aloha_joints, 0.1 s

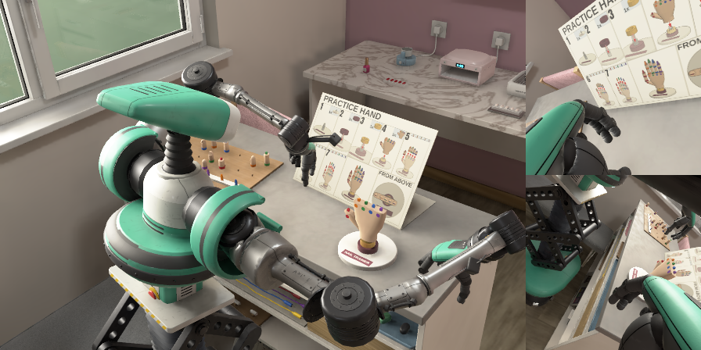R joints 123 95 -100 79 -57 113 82, 330 -529 176, 1 0 -100, -6 100 0, 65, tips 15 7 124, 24 87 126, 7 87 125, -10 41 66, -21 39 60. L joints 123 15 -100 107 82 -101 123, 446 -7 174, 0 0 -100, -81 -58 0, 39, tips 15 -20 125, 23 -74 125, 6 -73 125, -10 -40 66, -21 -40 59. Torso joints 238. Base. Camera -523 -998 1037, 54 66 -52, 75 -65 -5
[2.144, 0.261, -1.754, 1.868, 1.429, -1.758, 2.153, 0.41, 0.015, -0.020, 0.125, 0.023, -0.074, 0.125, 0.006, -0.073, 0.125, -0.010, -0.040, 0.066, -0.021, -0.040, 0.059, 2.139, 1.664, -1.744, 1.386, -0.991, 1.970, 1.437, 0.68, 0.015, 0.007, 0.124, 0.024, 0.087, 0.126, 0.007, 0.087, 0.125, -0.010, 0.041, 0.066, -0.021, 0.039, 0.060, 0.238, 0.000, 0.000, 0.000]

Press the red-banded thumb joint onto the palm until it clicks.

[2.218, 0.393, -1.848, 1.979, 1.496, -1.748, 2.261, 0.41, 0.015, -0.019, 0.125, 0.023, -0.075, 0.126, 0.007, -0.073, 0.125, -0.010, -0.040, 0.066, -0.021, -0.040, 0.059, 2.138, 1.664, -1.744, 1.386, -0.992, 1.969, 1.437, 0.68, 0.015, 0.007, 0.124, 0.024, 0.087, 0.126, 0.007, 0.088, 0.125, -0.010, 0.041, 0.066, -0.021, 0.039, 0.059, 0.238, 0.000, 0.000, 0.000]
